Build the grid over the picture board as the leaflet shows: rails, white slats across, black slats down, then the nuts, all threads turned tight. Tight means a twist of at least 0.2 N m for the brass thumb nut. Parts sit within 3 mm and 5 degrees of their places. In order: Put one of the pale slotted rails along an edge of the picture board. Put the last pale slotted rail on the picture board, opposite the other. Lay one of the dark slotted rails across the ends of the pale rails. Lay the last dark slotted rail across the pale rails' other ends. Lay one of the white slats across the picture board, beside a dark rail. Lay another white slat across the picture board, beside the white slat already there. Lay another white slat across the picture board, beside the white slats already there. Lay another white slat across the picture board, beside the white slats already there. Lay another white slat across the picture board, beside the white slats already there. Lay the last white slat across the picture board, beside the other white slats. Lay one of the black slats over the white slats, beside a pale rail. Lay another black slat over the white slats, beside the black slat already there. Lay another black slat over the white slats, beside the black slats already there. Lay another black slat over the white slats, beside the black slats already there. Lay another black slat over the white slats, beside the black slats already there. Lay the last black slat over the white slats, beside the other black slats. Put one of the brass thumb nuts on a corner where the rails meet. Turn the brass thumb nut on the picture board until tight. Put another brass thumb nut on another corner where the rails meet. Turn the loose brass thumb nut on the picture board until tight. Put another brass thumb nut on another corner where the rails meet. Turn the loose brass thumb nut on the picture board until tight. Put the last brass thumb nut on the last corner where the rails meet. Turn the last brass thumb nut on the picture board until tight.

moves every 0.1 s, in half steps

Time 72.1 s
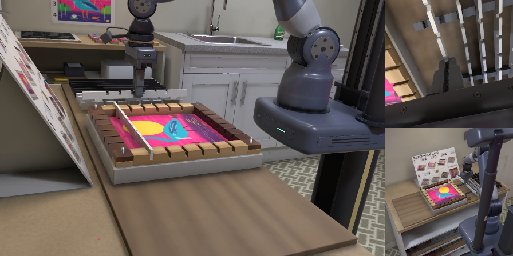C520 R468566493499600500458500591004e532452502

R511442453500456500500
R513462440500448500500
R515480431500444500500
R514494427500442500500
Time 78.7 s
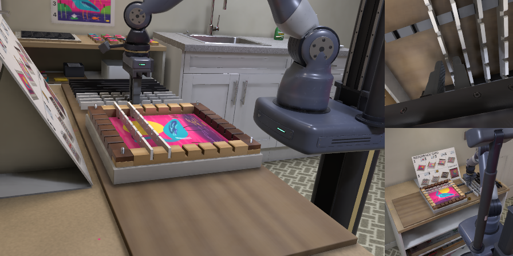C520 R465575501499600500462500592016e526456505

hold
R502500499
R502498499500500500484
hold
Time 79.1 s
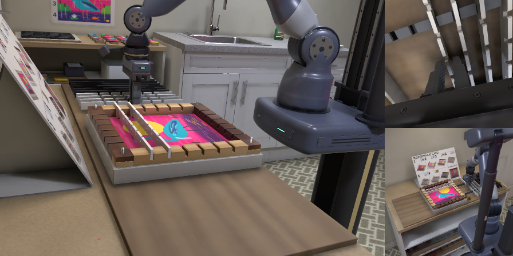C520 R465576501499600500462500592016e525457505

hold
hold
hold
hold
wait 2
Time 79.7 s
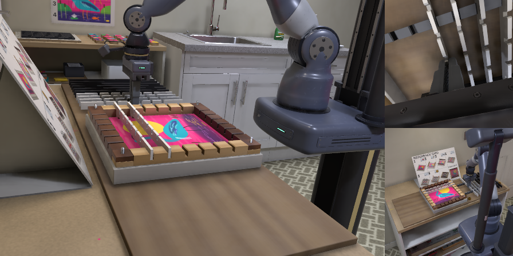C520 R465576501499600500462500592004e525457505

R502474499
R503446497500498500500
R508428485500486500500
R512426469500472500500
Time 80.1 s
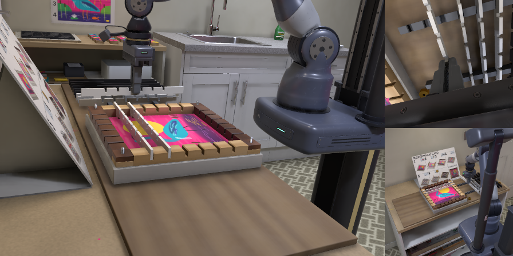C520 R466564499499600500455500589004e531452505

R519442451500458500500
R525464436500448500500
R528482427499442498500
R529494423499442498500
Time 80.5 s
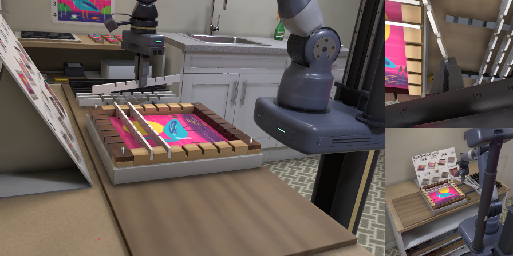C520 R471557484500600500423500564004e538448499

R529498423500444500500
R529500423500444500500
R529500423500442500500
R527500423500442500500
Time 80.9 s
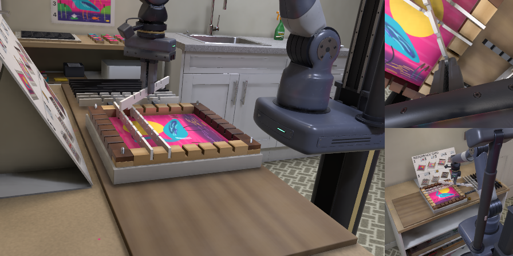C520 R477557466499600500403499525004e541448492

R527498423499444498500
R528500425499444498500
R528502425498444501500
R526502432498450501500
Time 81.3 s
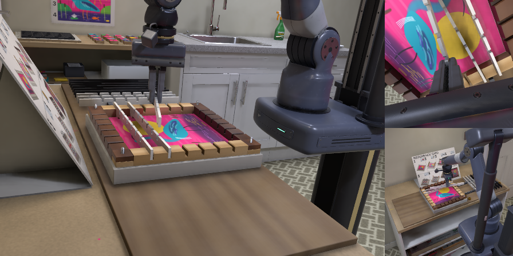C520 R483557449499600500402499482004e542449484

R522504441499456498500
R519508453499466498500
R513512467498480501500
R509512481
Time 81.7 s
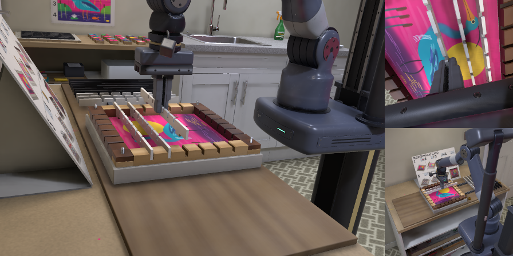C520 R486560439500600500408500462004e543450479

R505508494
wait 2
R501498502
hold
R500502500
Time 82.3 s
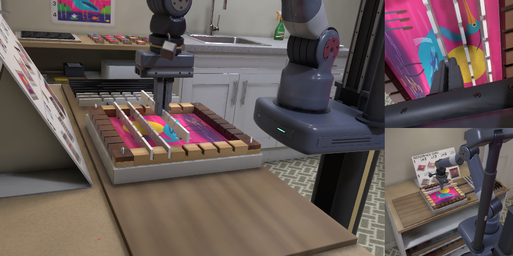C520 R487560438500600500408500462004e542451478

R500506500
R501514502
R501522504
R501526502
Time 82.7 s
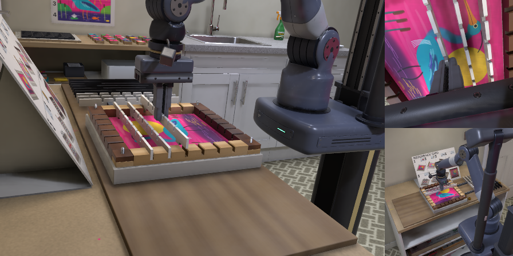C520 R486564438500600500408500462004e541452477

R501524502
R502514501
hold
hold
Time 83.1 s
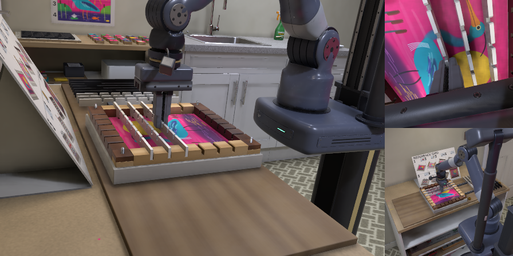C520 R487567438500600500408500462004e540454476

R501498502500500500512
hold
hold
hold
